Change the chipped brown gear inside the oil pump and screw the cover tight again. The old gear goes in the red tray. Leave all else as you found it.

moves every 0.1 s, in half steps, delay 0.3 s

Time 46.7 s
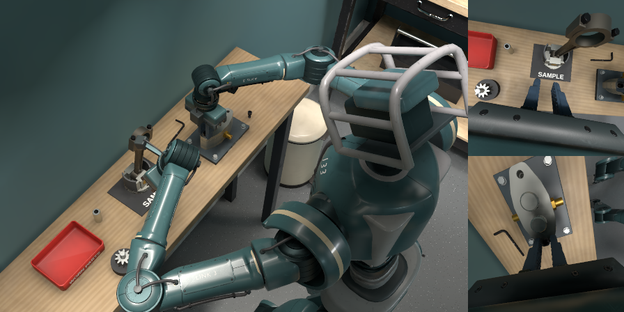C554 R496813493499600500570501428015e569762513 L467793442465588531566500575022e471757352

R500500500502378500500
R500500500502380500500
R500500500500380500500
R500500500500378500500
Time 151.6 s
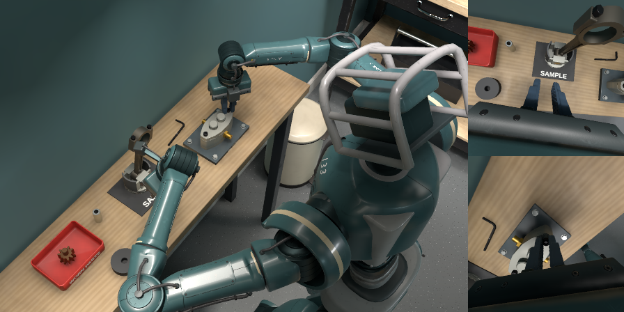C554 R512813515499600500597501522012e587761525 L466796440465588531566500576022e471758350

R500500500498620500500
R500500500498612502500
R500500500500570500500
R500500500500528500500
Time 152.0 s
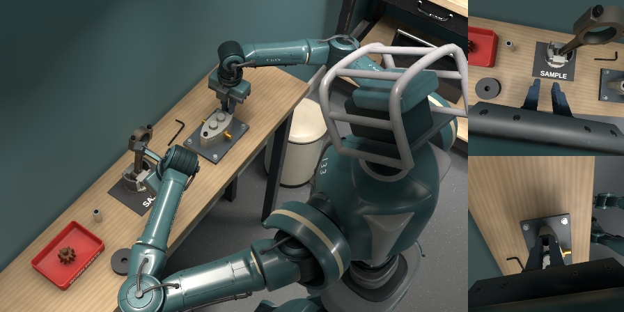C554 R512813515499600500579501439012e587763525 L466796440465588531566500576022e471758350

hold
hold
R500500500500450500510
R500500500500402500506
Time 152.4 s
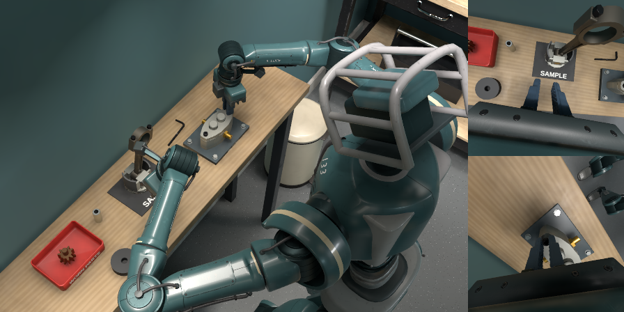C554 R512813515499600500546500411012e587764525 L466796440465588531566500576022e471758350

R500500500502382500500
R500500500502380500500
R500500500500380500500
R500500500500380500500
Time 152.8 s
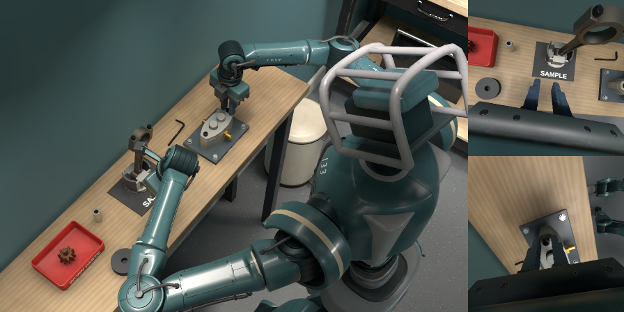C554 R512813515499600500580501441018e587764525 L466796440465588531566500576022e471758350

R500500500502380500500
R500500500502380500500
R500500500500380500500
R500500500500380500500
